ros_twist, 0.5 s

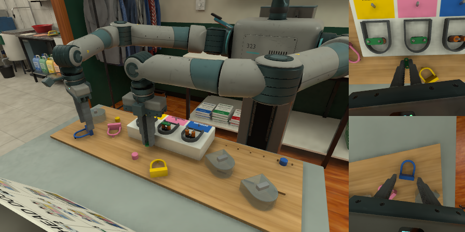R 630 -502 910, 0 0 -100, -22 -97 0, 66. L 578 -222 906, 0 0 -100, -24 97 0, 13. Camera 971 186 1327, -69 -52 -50, -59 81 -3

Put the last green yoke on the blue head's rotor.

right_twist: {linear: {x: 0.000, y: 0.001, z: 0.000}, angular: {x: 0.00, y: 0.00, z: 0.00}}
right_gripper: {position: 0.066}
left_twist: {linear: {x: -0.084, y: 0.110, z: 0.165}, angular: {x: 0.01, y: -0.01, z: 1.43}}
left_gripper: {position: 0.007}
